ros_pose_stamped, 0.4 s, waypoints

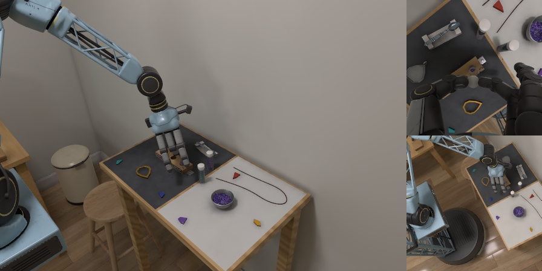R 645 -3 94, 15 -19 -97, -64 -77 5, 17, tips 0 -23 157, 30 95 177, 0 17 159, -30 98 176. Base. Camera 93 -757 766, 56 62 -55, 72 -70 -5
pose: {position: {x: 0.6448, y: -0.0027, z: 0.0942}, orientation: {x: 0.934, y: -0.334, z: 0.105, w: 0.063}}
gripper: {position: 0.0169}
thumb: {thumb_x: 0.0000, thumb_y: -0.0233, thumb_z: 0.1569}
index: {index_x: 0.0303, index_y: 0.0948, index_z: 0.1765}
middle: {middle_x: 0.0000, middle_y: 0.0170, middle_z: 0.1593}
ring: {ring_x: -0.0303, ring_y: 0.0981, ring_z: 0.1756}
base: {forward: 0.0000, left: 0.0000, turn_left: 0.000}

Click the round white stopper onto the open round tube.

pose: {position: {x: 0.6550, y: -0.0124, z: 0.0846}, orientation: {x: 0.934, y: -0.336, z: 0.107, w: 0.057}}
gripper: {position: 0.0022}
thumb: {thumb_x: 0.0000, thumb_y: -0.0100, thumb_z: 0.1502}
index: {index_x: 0.0303, index_y: 0.0944, index_z: 0.1767}
middle: {middle_x: 0.0000, middle_y: -0.0038, middle_z: 0.1469}
ring: {ring_x: -0.0303, ring_y: 0.0980, ring_z: 0.1756}
